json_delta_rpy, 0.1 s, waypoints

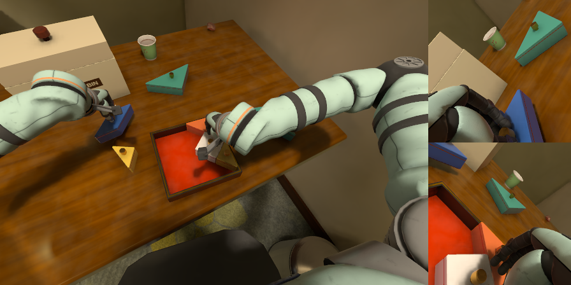R 430 -121 80, 2 -1 -100, 100 6 2, 27, tips 13 18 105, 18 58 106, 3 58 106. L 565 139 83, 0 0 -100, -100 6 0, 9, tips 13 -28 105, 18 -50 106, 3 -49 105. Base. Head -16 49. Camera 171 -21 524, 47 -19 -86, -28 -96 6

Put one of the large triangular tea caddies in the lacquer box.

{"right": {"position": {"x": 19.1, "y": -78.3, "z": 0.0}, "rotation": {"roll": 0.1, "pitch": 0.5, "yaw": 9.2}, "grip": 0.50, "thumb": {"thumb_x": 0.0, "thumb_y": -5.5, "thumb_z": -0.1}, "index": {"index_x": 0.0, "index_y": 7.1, "index_z": -0.1}, "middle": {"middle_x": 0.0, "middle_y": 8.5, "middle_z": 0.0}}, "left": {"position": {"x": -26.2, "y": -54.9, "z": 20.0}, "rotation": {"roll": -0.3, "pitch": 0.1, "yaw": -17.6}, "grip": 0.00, "thumb": {"thumb_x": 0.5, "thumb_y": -9.0, "thumb_z": -2.9}, "index": {"index_x": -0.4, "index_y": 6.3, "index_z": -2.0}, "middle": {"middle_x": 0.3, "middle_y": 3.9, "middle_z": -1.6}}, "base": {"forward": 0.1, "left": 0.0, "turn_left": 0.0}, "head": {"pan": 0.2, "tilt": -0.2}}
